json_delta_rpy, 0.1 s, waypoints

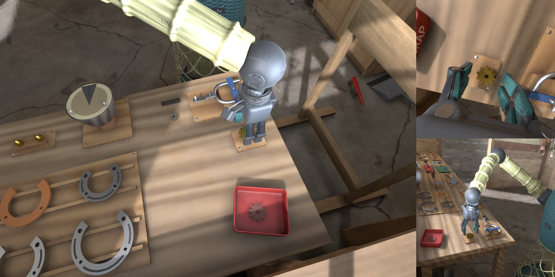R 767 -42 911, 0 0 -100, -100 -5 0, 64. Base. Camera 1060 -191 1452, -46 6 -88, 20 98 -4

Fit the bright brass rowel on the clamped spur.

{"arm": {"position": {"x": 0.0, "y": 0.0, "z": -4.0}, "rotation": {"roll": 0.1, "pitch": 0.2, "yaw": -0.1}}, "base": {"forward": 0.2, "left": 0.0, "turn_left": 0.1}}
